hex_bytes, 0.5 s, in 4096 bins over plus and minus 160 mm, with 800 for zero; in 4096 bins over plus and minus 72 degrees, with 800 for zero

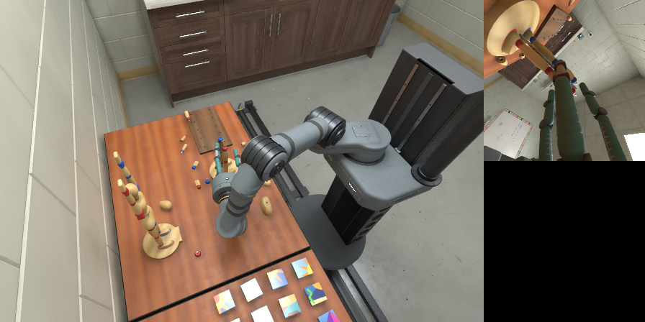R -63 773 626, -12 13 98, -99 -2 -12, 71. Base. Camera 920, 0 79 61, 100 0 0

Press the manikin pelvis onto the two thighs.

8027AE60981286A7C771C800800800
